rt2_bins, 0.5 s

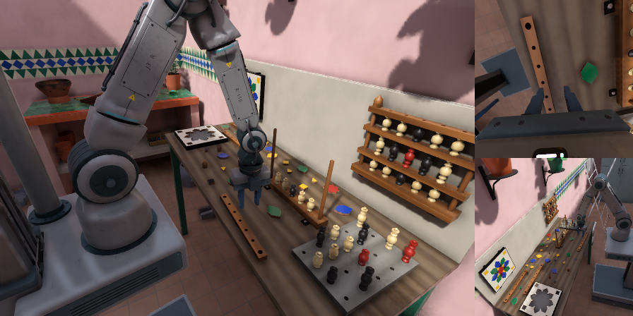R 415 -35 83, 2 1 -100, 96 -28 1, 40. Base. Camera 48 -505 564, 50 73 -48, 83 -56 1

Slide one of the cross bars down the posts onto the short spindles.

0 105 133 120 126 132 147 163 128 128 128
